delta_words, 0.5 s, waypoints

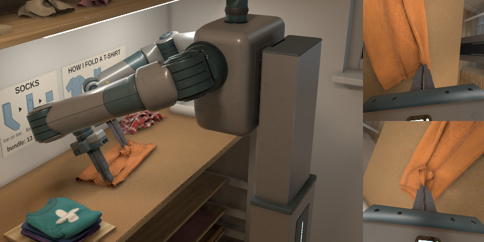R -234 856 1891, 41 91 3, -90 41 -13, 4. L -262 867 1620, 44 88 -18, 82 -47 -33, 4. Base. Camera 892, 0 37 93, 100 1 0

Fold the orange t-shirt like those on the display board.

R left 2 down 3 near 1 tipaway 1 tipright 5 open 3 L left 8 down 2 away 3 tipnear 2 tipright 4 open 2 B499500500
